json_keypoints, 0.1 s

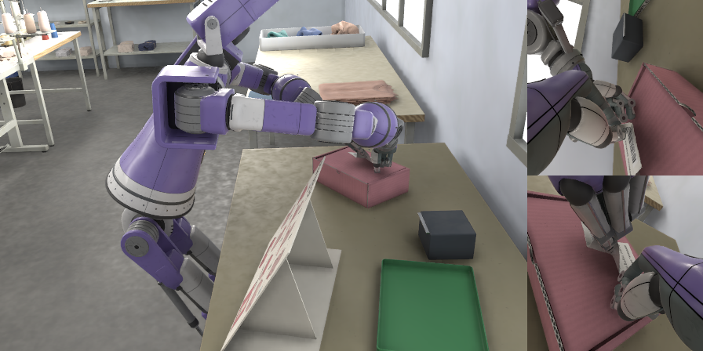R 539 92 872, -7 0 -100, 28 96 -2, 0, tips 20 63 105, 21 43 64, 6 40 64, -10 38 59. L 495 141 932, 58 20 -79, -49 86 -14, 0, tips 16 -42 124, 17 -53 125, 7 -45 62, -10 -43 56. Base. Camera 246 -1370 1579, -3 90 -43, 100 1 -5
{"right": {"points": [547.7, 91.8, 991.9, 536.6, 81.9, 872.4, 542.1, 101.2, 872.0], "thumb": [19.5, 63.1, 104.7], "index": [20.8, 43.1, 63.5], "middle": [5.6, 40.1, 64.2], "ring": [-9.7, 37.7, 59.0]}, "left": {"points": [424.9, 115.9, 1026.4, 490.0, 149.1, 930.6, 499.8, 131.9, 933.4], "thumb": [16.0, -41.9, 124.3], "index": [16.6, -52.5, 124.9], "middle": [6.7, -45.0, 62.2], "ring": [-10.2, -42.9, 55.6]}, "base": [0.0, 0.0, 0.000]}

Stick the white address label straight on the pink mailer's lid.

{"right": {"points": [546.3, 92.0, 976.3, 534.4, 78.7, 857.2, 539.8, 97.9, 856.2], "thumb": [15.7, 50.1, 114.0], "index": [20.9, 41.5, 64.2], "middle": [5.6, 39.3, 64.7], "ring": [-9.7, 37.8, 59.0]}, "left": {"points": [430.6, 118.7, 1028.4, 495.6, 152.0, 932.6, 505.4, 134.8, 935.4], "thumb": [19.0, -57.9, 118.3], "index": [18.6, -38.5, 118.9], "middle": [6.7, -45.0, 62.1], "ring": [-10.2, -43.0, 55.9]}, "base": [0.0, 0.1, 0.000]}
